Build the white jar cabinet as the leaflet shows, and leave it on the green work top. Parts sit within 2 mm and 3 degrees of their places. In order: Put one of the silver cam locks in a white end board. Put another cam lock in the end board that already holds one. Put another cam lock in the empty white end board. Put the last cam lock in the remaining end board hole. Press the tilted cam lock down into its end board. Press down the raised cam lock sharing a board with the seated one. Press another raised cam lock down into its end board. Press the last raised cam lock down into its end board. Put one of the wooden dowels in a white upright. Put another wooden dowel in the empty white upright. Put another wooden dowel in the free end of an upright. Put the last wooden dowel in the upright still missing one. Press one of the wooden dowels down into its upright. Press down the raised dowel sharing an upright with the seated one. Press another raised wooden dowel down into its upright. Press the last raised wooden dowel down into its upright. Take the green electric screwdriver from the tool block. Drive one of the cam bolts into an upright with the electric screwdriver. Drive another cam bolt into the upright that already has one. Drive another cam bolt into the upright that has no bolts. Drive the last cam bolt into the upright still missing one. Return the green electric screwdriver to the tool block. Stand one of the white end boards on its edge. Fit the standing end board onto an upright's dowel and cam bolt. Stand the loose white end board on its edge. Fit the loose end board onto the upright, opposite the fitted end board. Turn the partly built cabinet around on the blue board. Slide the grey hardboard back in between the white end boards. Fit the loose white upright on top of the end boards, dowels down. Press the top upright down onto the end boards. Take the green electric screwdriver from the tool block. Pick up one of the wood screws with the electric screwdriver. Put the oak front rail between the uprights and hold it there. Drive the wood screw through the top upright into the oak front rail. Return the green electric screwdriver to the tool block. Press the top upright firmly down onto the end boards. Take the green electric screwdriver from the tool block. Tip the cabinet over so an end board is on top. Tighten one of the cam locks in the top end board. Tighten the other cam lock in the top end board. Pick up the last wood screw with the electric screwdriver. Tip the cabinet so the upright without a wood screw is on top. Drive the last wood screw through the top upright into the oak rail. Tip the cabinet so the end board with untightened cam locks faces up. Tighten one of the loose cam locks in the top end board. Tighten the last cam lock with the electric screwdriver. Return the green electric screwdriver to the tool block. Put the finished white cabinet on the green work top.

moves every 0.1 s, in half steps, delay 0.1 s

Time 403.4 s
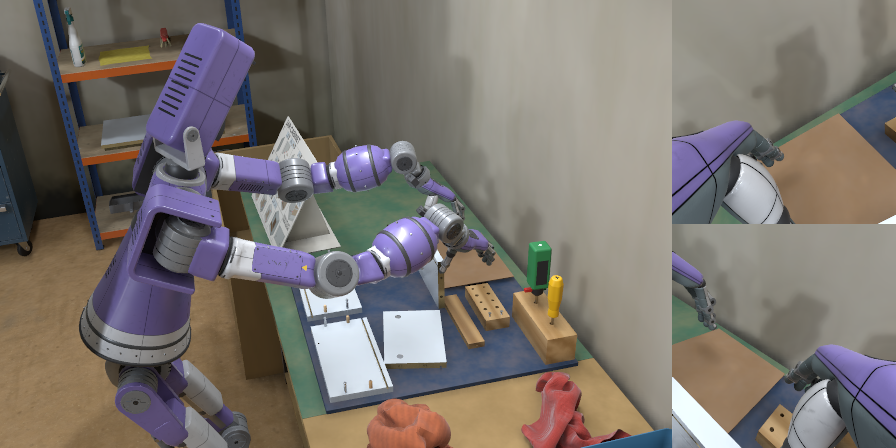C529 R564754649489596527588497547096t519490624i521606624m504606625r488607622e487716584 L556755700495599489403492476096t518511623i521396625m504394625r487393622e461715698

R501488483506504502500t495511501i500491501m500491500r500491500 L496472515t514498499
R498480483510506503500t492513500i500489501m500488500r500488500 L494446513t508500499
R494488482519508508500i500488500m500488500r500489500 L490416512501500498500t502502499
R488504483528508510500t497508499i500489500m500488500r500488500 L483402512500502500500t494502500
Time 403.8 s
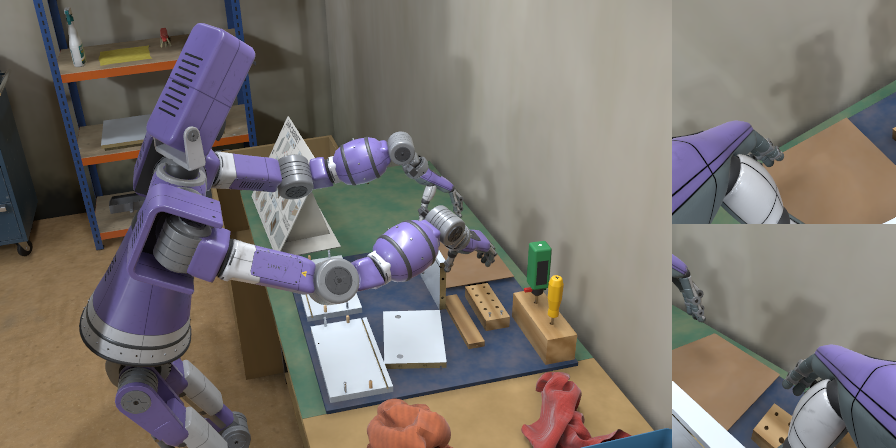C529 R564751646488594532590496544076t517504625i521596625m504596625r488596622e487717580 L555748703496599489403493475096t534510623i521396625m504394625r487393622e460714700

R486510483532508511500t499511500i500488500m500488500r500488500 L473392514500506500500t486503501
R484508484534508512500t500509500i500488500m500488500r500488500 L459402518503508500500t486502501
R484510484533508514500i500490500m500490500r500490500 L437420529504514498500t490501500
R486510486533508514500t500503500i500495500m500495500r500495500 L417450538504518498500t493500500e449510565
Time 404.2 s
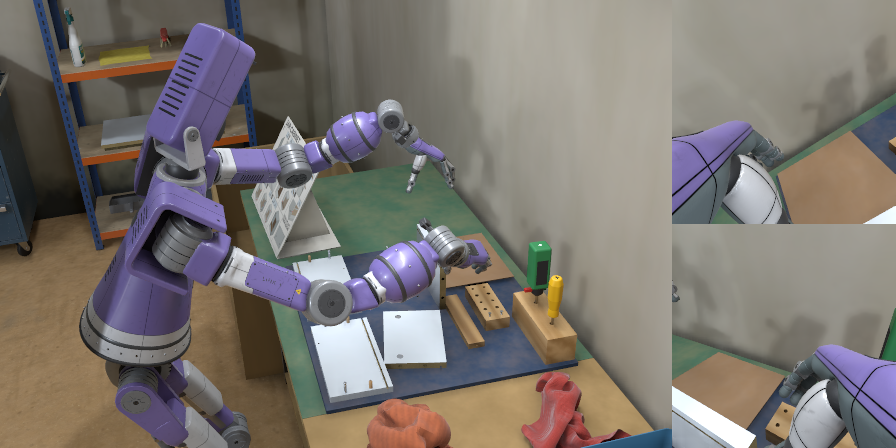C529 R561752643483582554592495538051t515515625i521581625m504581625r488582622e483725574 L548727707497599490402495480096t520513623i521396625m504394625r487393622e459709706

R486512486534510512500t500499500i500499500m501500500r500496500 L402474546504522498500
R485510487534510512500t500512498i500494499m500497499 L399492547503522500500
R483512486534508512500t500501500i500498500m500498500 L395500548503524500500
R485510487532508511500t500508499i500495500m500497500 L397502547504524498500
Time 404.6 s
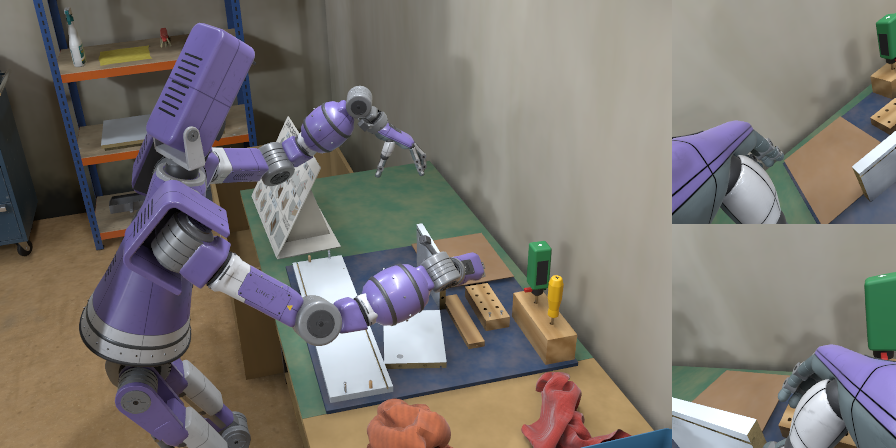C529 R558754641480565573595495530041t515520624i521575625m504577625r488577622e477733570 L528721716497600494400497495096t515512623i521396625m504394625r487393622e446713720

R485512487533508514500t500495501i500502501m500500501 L395502548504524498500
R485512487533508514500i500502500 L395502548504522498500
R483512489532508511500 L395502548503522500500
R485512490532508511500t500498500 L401502545503522500500
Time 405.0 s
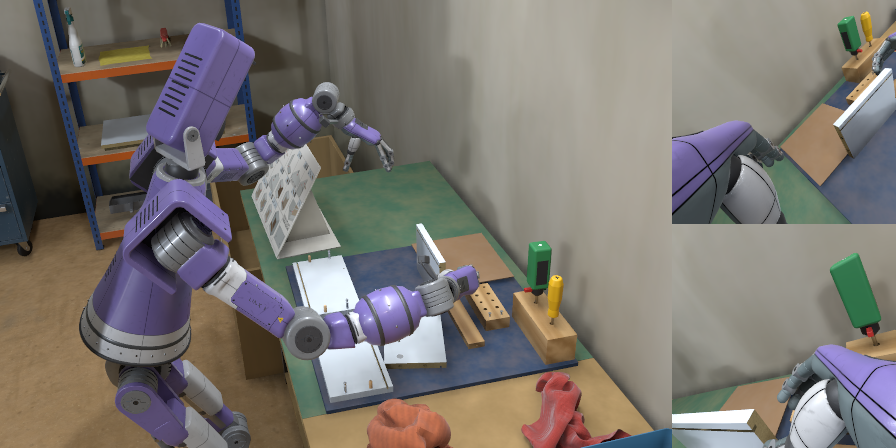C529 R555755639480544587597498524043t515518625i521576626m504576626r488577622e471740568 L506721726499600498401499511096t515512623i521396625m504394625r487393622e426717731

R488510490526506509500 L417502538501518498500
R491508492519504508500 L441502527501514498500
L470502514
R500502500503502503500
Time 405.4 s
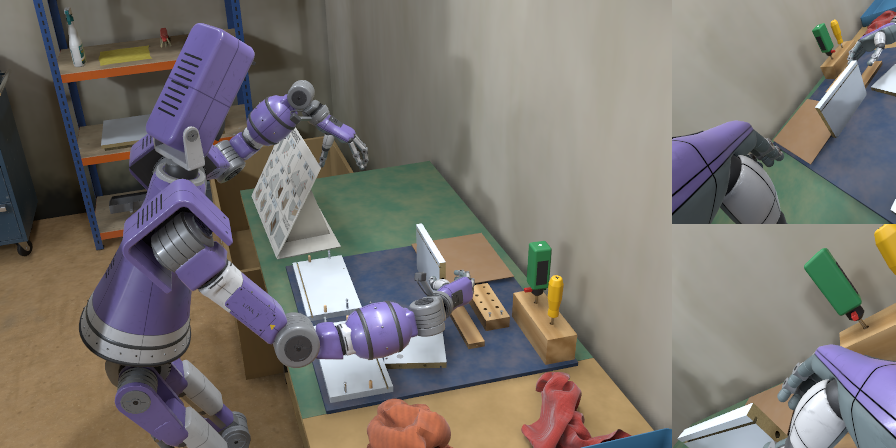C529 R552756637481528594598499520044t515517625i521577625m504576626r488577622e466745569 L492721733501600500402501522096t515512623i521396625m504394625r487393622e409716736

hold
hold
hold
R496506517
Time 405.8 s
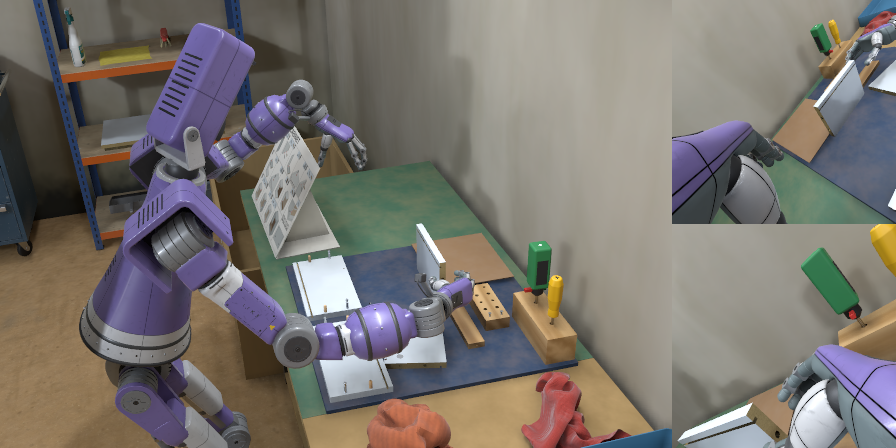C529 R552756637482527595598500519044t515517624i521577625m504576626r488577622e465745569 L491721733500600500403500523096t515512623i521396625m504394625r487393622e408716737

R492512535500498500500
R489516551
R490516556e500500526 L499500502
R487518559
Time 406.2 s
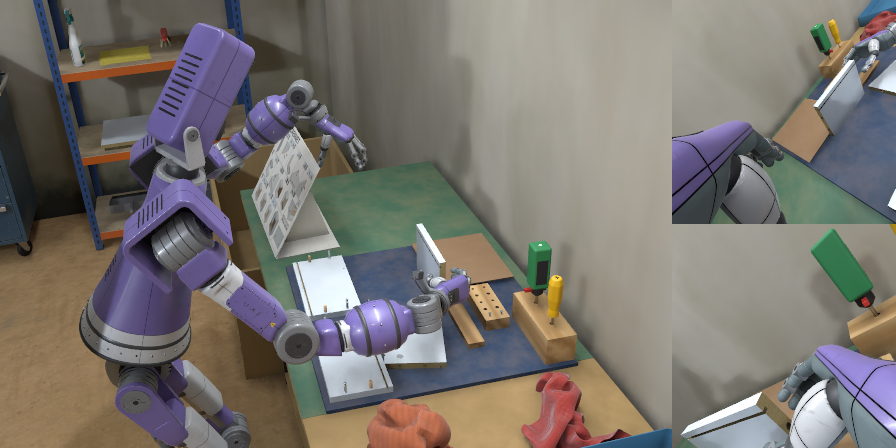C529 R551758643481527595598500520044t515517624i521577625m504576626r488577622e465746573 L491722733500600500403500523096t515512623i521396625m504394625r487393622e408716737

R487516557
R492512545
R493510533
R496506517 Lt501501500
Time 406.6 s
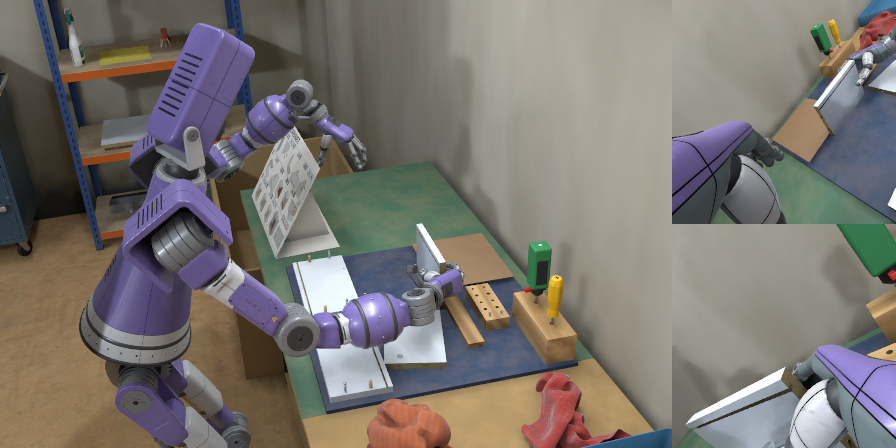C529 R549762655481527594598500520044t515517624i521577625m504576626r488577622e465746578 L491722733500600500403500523096t515512623i521396625m504394625r487393622e408716737

hold
hold
Rt500503500i500497500m500497500r500497500 Lt500501500
R500500500t500506500i500495500m500494500r500495500
Rr500495500
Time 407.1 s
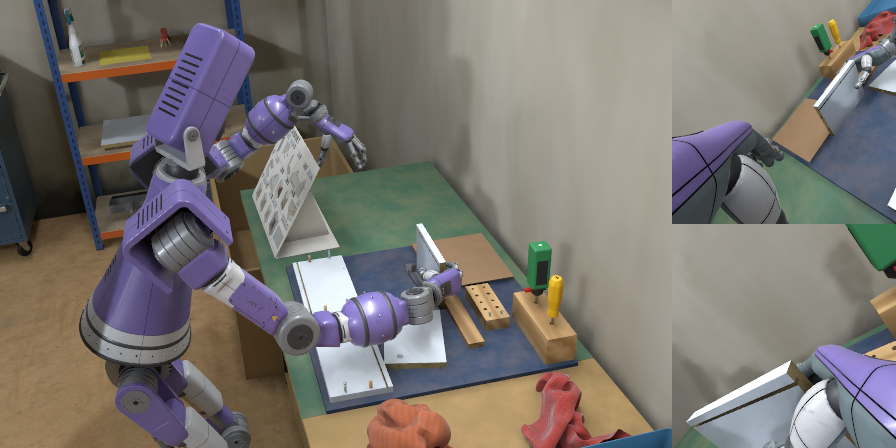C529 R548762657481527594598500520042t515518625i521575625m504575626r488575622e465746580 L491722733500600500403500523096t515512623i521396625m504394625r487393622e408716737

Rt500505500i500495500m500494500r500495500
Rt500504500i500495500m500494500r500495500
Rt500504500i500495500m500494500r500495500
Rt500505500i500495500m500494500r500495500
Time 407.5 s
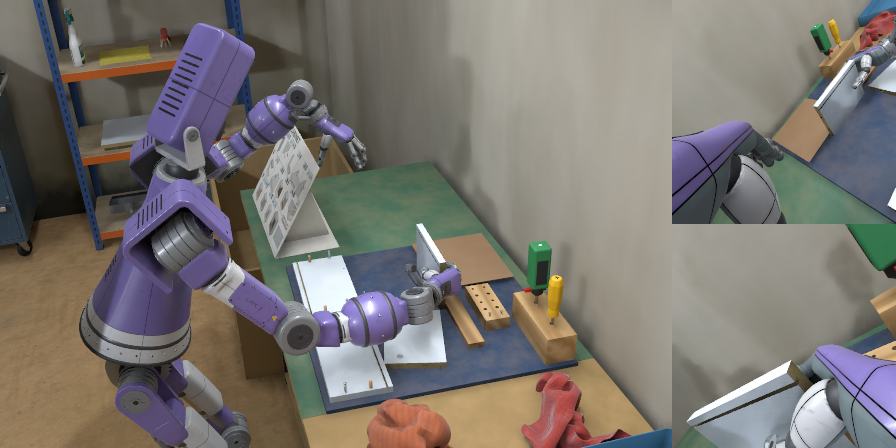C529 R548762657481527594598500520028t515524625i521569625m504567626r488569622e465746580 L491722733500600500403500523096t515512623i521396625m504394625r487393622e408716737

Rt500505500i500495500m500494500r500495500
Rt500505500i500495500m500494500r500495500
Rt500505500i500495500m500497500r500495500
Rt500505500i500495500m500500499r500495500
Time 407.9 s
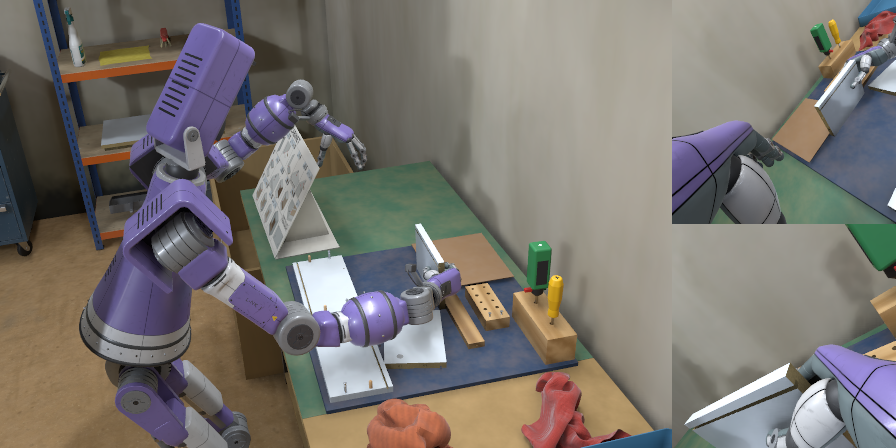C529 R548762657481527594598500520017t515530625i521563625m504560626r488563622e465746580 L491722733500600500403500523096t515513623i521396625m504394625r487393622e408716737

Rt500501500i500495500r500495500
Ri500495500r500499500
Rt500512497i500495498m500496499r500497499
Rt503533486i499485493m500491496r500495498
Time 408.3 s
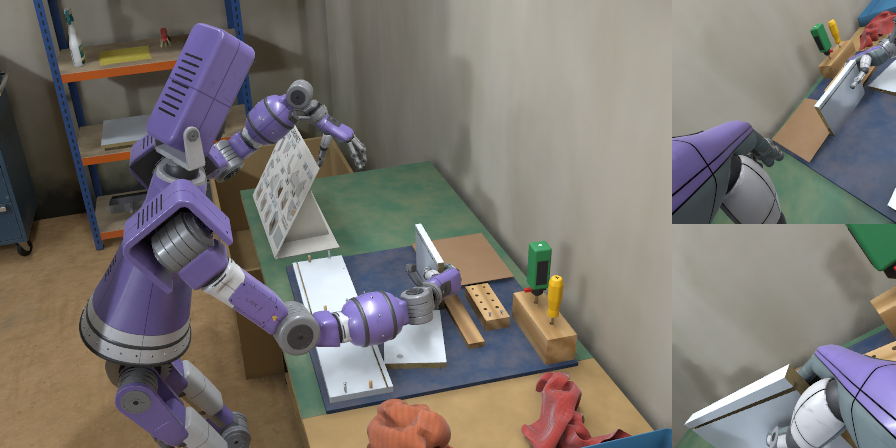C529 R548762657481527594598500520015t515530625i521558626m504561625r488559622e465746580 L491722733500600500403500523096t515513623i521396625m504394625r487393622e408716737

Rt506548473i499476487m501486494r500493497
Rt507549469i498472485m501485493r501492497
Ri499471485r501492497
Ri499470484m500485493
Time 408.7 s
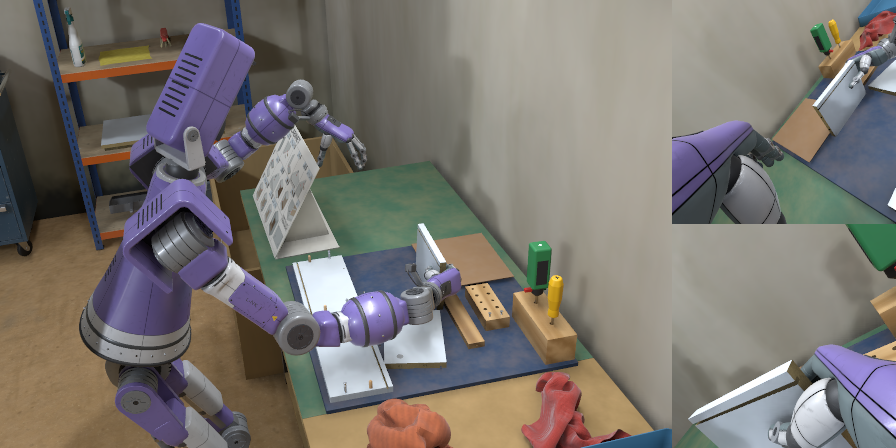C529 R548762657481527594598500520009t516535624i521559625m505559625r487558622e465746580 L491722733500600500403500523096t515513623i521396625m504394625r487393622e408716737

hold
hold
hold
hold
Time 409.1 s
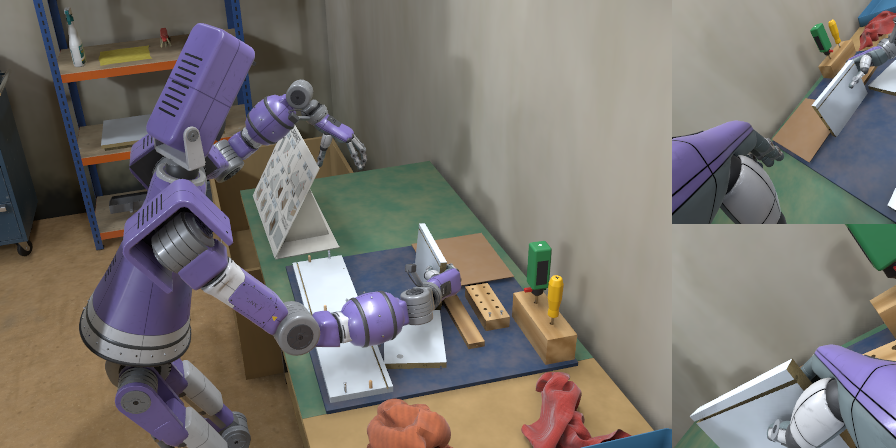C529 R548763657481527594598500520009t517535624i521559625m504558624r488557621e464746580 L491722733500600500403500523096t515513623i521396625m504394625r487393622e408716737

R500498500
R500496500
hold
hold
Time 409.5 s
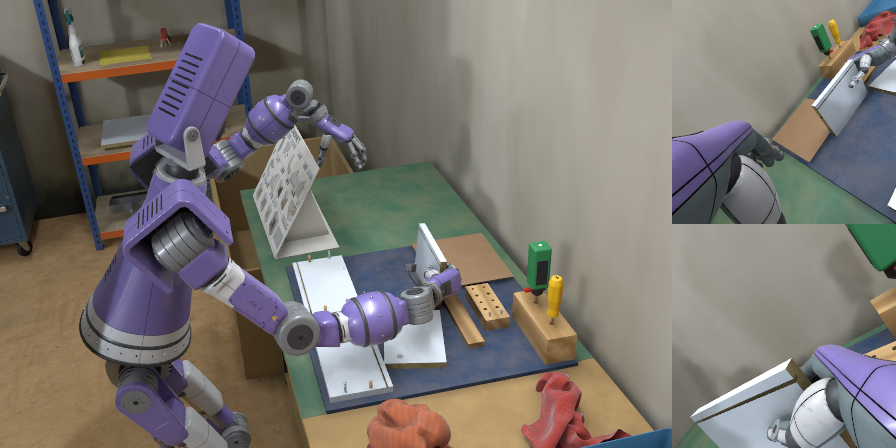C529 R548762657481527594598500520009t517535624i521559625m504558624r488557621e465746580 L491721733500600500403500523096t515513623i521396625m504394625r487393622e408716737

hold
R499474502
R499448502498500499500e506496477
R497422503498498496500t504547470e520486454
R492404504498494493500e530476442
